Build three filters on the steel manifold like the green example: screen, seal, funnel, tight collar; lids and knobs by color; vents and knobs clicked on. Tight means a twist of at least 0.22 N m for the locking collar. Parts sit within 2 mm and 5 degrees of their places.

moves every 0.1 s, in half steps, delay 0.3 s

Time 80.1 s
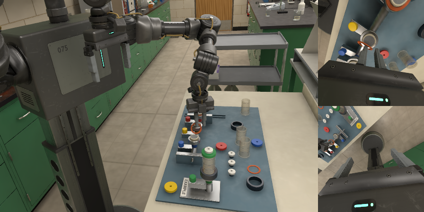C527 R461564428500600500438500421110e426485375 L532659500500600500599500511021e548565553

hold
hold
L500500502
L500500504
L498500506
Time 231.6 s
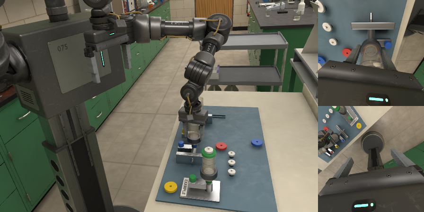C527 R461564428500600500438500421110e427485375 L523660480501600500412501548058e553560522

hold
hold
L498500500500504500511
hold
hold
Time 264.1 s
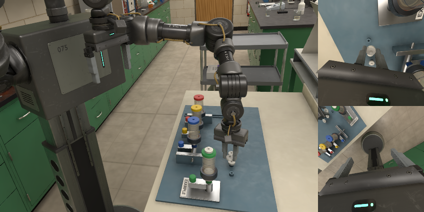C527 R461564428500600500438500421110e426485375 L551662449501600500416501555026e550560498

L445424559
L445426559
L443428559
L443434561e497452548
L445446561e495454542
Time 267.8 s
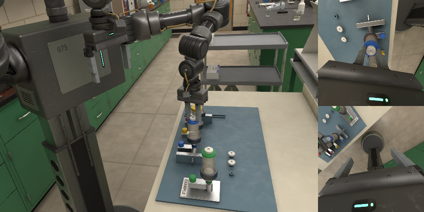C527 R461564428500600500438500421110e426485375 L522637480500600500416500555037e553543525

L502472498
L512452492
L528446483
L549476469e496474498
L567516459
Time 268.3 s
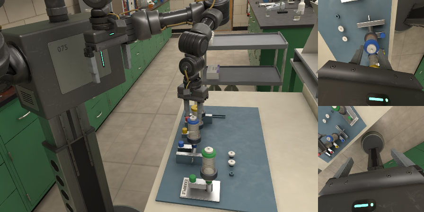C527 R461564428500600500438500421110e426485375 L523634480500600500416500555042e553541526

L575548454
L573560457
L569566459
L565568459
L559572463
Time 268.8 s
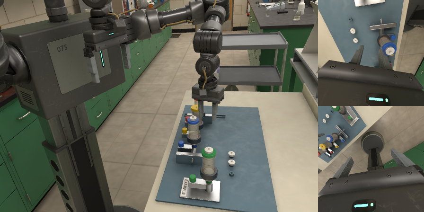C527 R461564428500600500438500421110e426485375 L537634471500600500416499555042e553539524

L553578467
L543586473
L534586479
L522578488
L512564494
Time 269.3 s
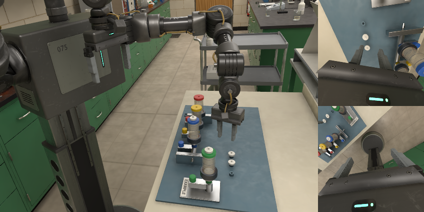C527 R461564428500600500438500421110e426485375 L553653462499600501416499555042e553551515

L504546496
L500528498
hold
L500504500
hold
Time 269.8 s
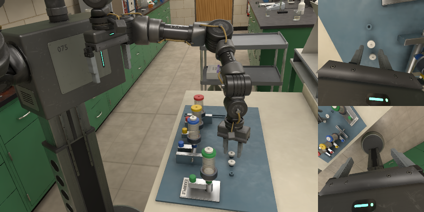C527 R461564428500600500438500421110e426485375 L558669459500600500416500555042e552563508

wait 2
L498512500
L498526500
L500538500e494518490
L500540500
L500532500
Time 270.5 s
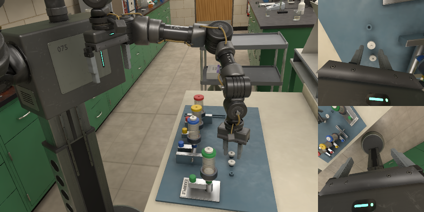C527 R461564428500600500438500421110e427485375 L558671459500600500416500555042e552565508

L500520500
L500508500
hold
hold
L500500500500502500474
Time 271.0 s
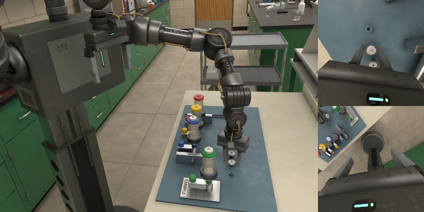C527 R461564428500600500438500421110e427485375 L558679459500600500416500555042e550570505

hold
L500500500500500500500
hold
hold
L500496500
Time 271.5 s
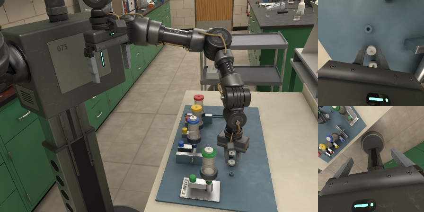C527 R461564428500600500438500421110e427485375 L558680459500600500417500555027e550570505

L498484500
L496468502
L486446518
L477428540500500500500
L465420559
L457420567
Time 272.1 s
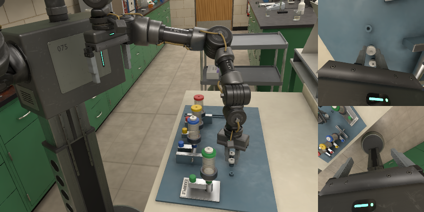C527 R461564428500600500438500421110e427485375 L557676459500600500417500555026e551568506

L455420571
L457422571
L455422571
L455422573e489450574
L455422573e485448574
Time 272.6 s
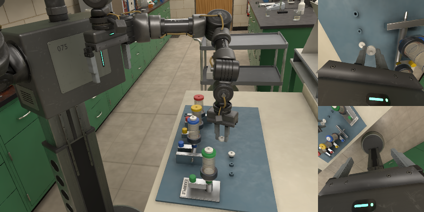C527 R461564428500600500438500421110e427485375 L549657473501600499417501555026e554555524

L455424573
L453428573
L455440573
L461470563
L469498549
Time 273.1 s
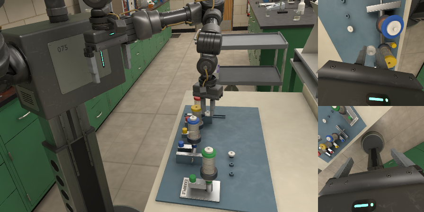C527 R461564428500600500438500421110e426485375 L537637491501600499417501555026e551542545

L483516528
L494520510
L498514502
hold
hold
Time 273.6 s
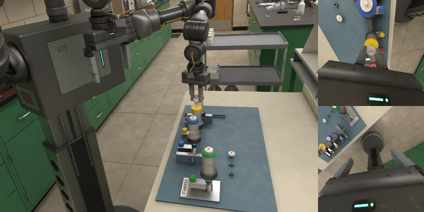C527 R461564428500600500438500421110e426485375 L529630506500600500417500555026e546541559

hold
hold
hold
hold
L500510498
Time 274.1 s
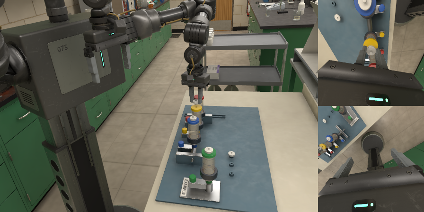C527 R461564428500600500438500421110e426485375 L528632506500600500417500555026e546542559

L500520498
L500522500
L502516500
L500512500
L500512500
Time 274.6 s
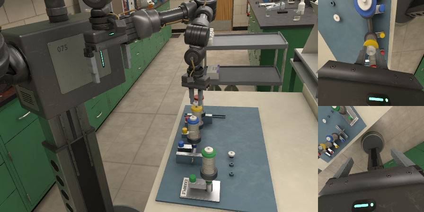C527 R461564428500600500438500421110e426485375 L528635506500600500417500555026e546543558

L500512500
L500512500e502498498
L500514500e502500496
L500516500
hold
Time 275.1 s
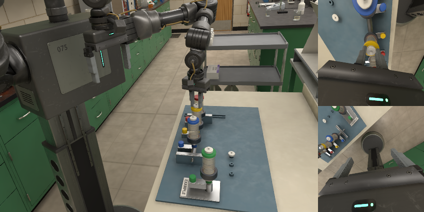C527 R461564428500600500438500421110e426485375 L529637506500600500417500555026e547545558

L500514500
L500508500
L500502500
L500500500
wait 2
L500500500500500498516
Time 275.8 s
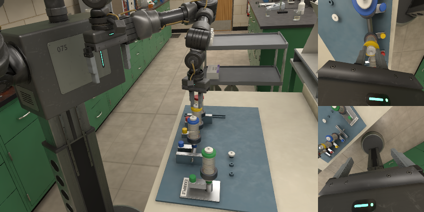C527 R461564428500600500438500421110e426485375 L529638506500600500417500555026e547545558

hold
L500500500500500500500
L500498500
L500486500
L502472498
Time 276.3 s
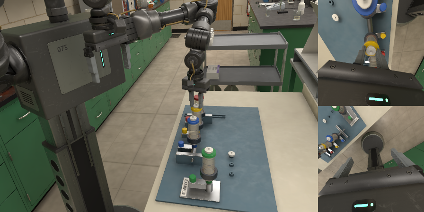C527 R461564428500600500438500421110e426485375 L529638506501600500417501555037e547545558

L512454490
L528446475
L547480459
L561524447
L565554443e523518442
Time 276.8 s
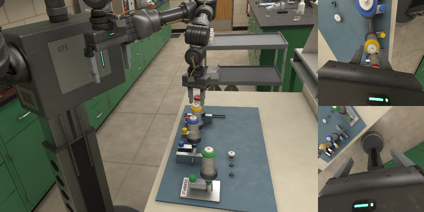C527 R461564428500600500438500421110e426485375 L530632505500600500417500555042e546542558

L565564441e521524434
L559568441e519532430
L555570441e517540430
L551570441e515538432
L547576441e511544428
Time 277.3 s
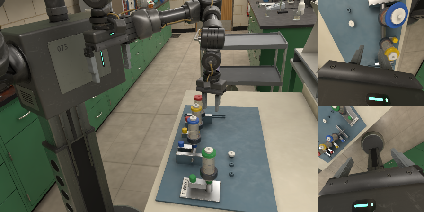C527 R462564428500600500438500421110e427485375 L544637492500600500416500555042e550542546

Re498502500 L541580445e507548432
L535580453
L523572468
L514562480
L506544490
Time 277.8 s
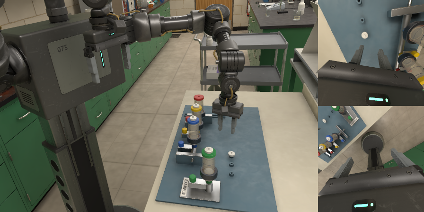C527 R461564428500600500438500421110e426485375 L557656477500600500417499555042e554553528

L502528496
L500514500
hold
L500500500
hold
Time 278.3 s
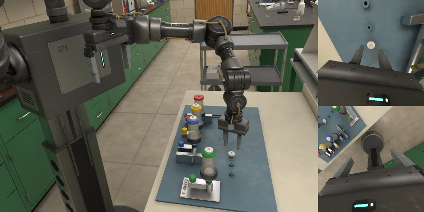C527 R461564428500600500438500421110e426485375 L560670472500600500416500555042e553562520

hold
L500512500
L500526500
L500538500
L500540500
L500532502
L500520502
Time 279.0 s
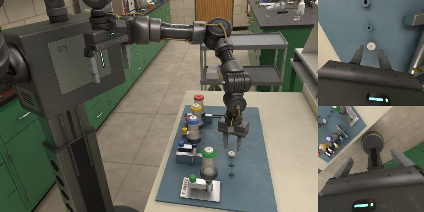C527 R461564428500600500438500421110e426485375 L561673472500600500417500555042e553564519

hold
L498502500
hold
hold
hold
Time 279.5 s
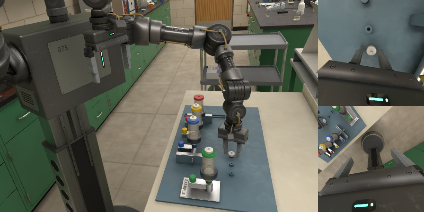C527 R461564428500600500438500421110e426485375 L561680472500600500417500555042e552569517

L500500500500500500474
hold
hold
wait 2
L500498498
L500486498
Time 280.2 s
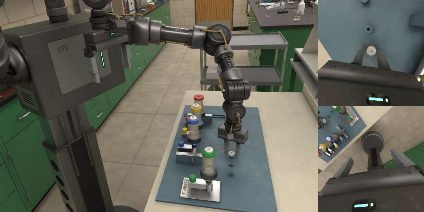C527 R461564428500600500438500421110e426485375 L561680472500600500417500555028e552569517

L498470502
L490448520
L481432544
L473428563
L467430573
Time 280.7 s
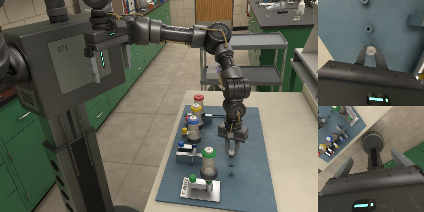C527 R461564428500600500438500421110e426485375 L561677472500600500417500555026e552567518

Re500498500 L466432579e492450588
L466432579
L466432579
L466432581
L466432581
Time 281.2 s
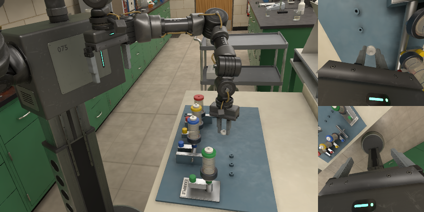C527 R461564428500600500438500421110e426485375 L554659488501600499417501555026e552555538

L466432581
L466434579
L466434579
L466442577
L467452575e444504581
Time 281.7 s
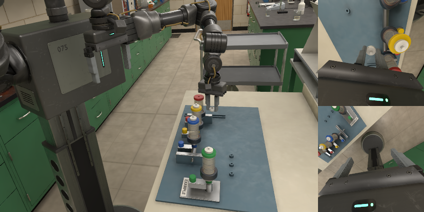C527 R461564428500600500438500421110e426485375 L545641508501600499417501555026e545547563

L471478567e449508567
L477504554e457512549
L485520532
L494522512
L498516502
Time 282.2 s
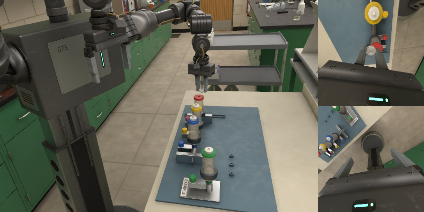C527 R461564428500600500438500421110e426485375 L537628527501600499417501555026e530547585

L500506500
hold
hold
hold
hold
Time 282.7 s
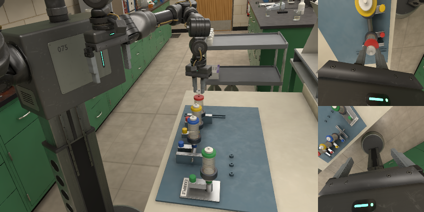C527 R462564428500600500438500421110e426485375 L535632531500600500417500555026e528549588

hold
L500508500
L498518500
L498520500
L500516500
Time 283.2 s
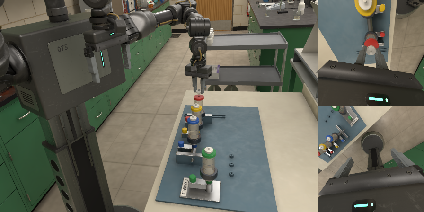C527 R461564428500600500438500421110e426485375 L535632531500600500417500555026e528549588

L500512500
Re500500498 L500512498e500512502
L500512500
L500512500
L500514500
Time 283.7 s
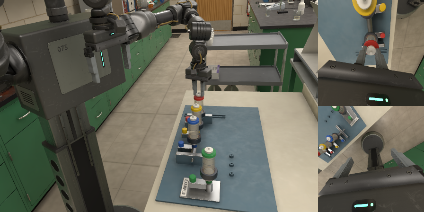C527 R461564428500600500438500421110e426485375 L534636531500600500417500555026e528550588

L500516500
hold
hold
L500508502
L500502502
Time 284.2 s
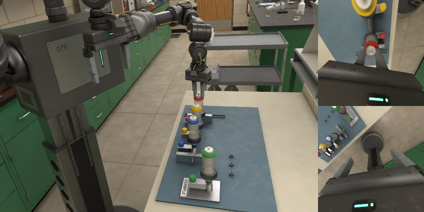C527 R461564428500600500438500421110e426485375 L534637531501600500417500555026e529551588

L500500502
hold
L500500500
hold
hold
L500500500500500500540
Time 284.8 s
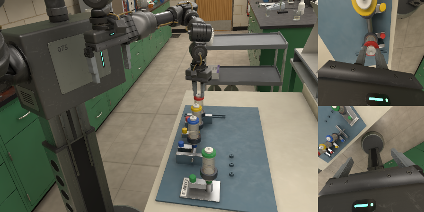C527 R461564428500600500438500421110e426485375 L534637531500600500417500555026e528551588

L500500500500500500540
L500500500500500500540
L500498500500500500540
L500490500500500500527
L500482500
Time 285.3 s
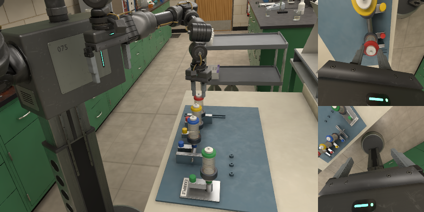C527 R461564428500600500438500421110e426485375 L534637531500600500417500555046e528551588

L498476500
L498474500
L500472500e496490504
Re502500500 L500472498e498480500
L500470496e500470496
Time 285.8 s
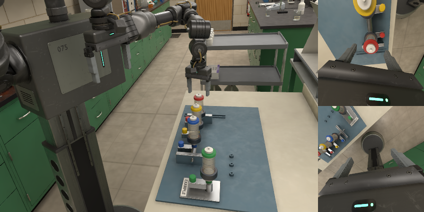C527 R461564428500600500438500421110e426485375 L534634531500600500417500555080e528551589

L500474496e502476494
L500486498e500486498
hold
hold
hold
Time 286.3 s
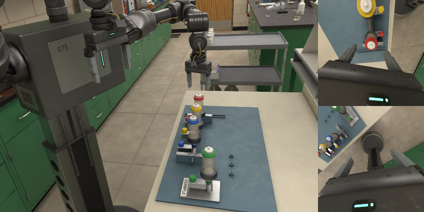C527 R461564428500600500438500421110e426485375 L534627531500600500417500555080e527546589

hold
hold
hold
hold
hold
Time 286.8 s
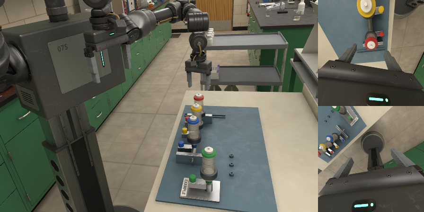C527 R461564428500600500438500421110e427485375 L534627531500600500417500555080e527546588

hold
hold
hold
hold
hold
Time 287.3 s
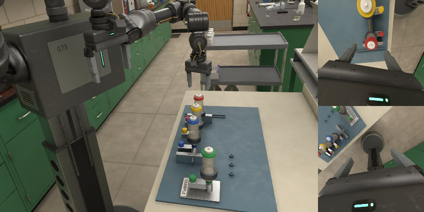C527 R461564428500600500438500421110e427485375 L534627531500600500417500555080e527546588

done
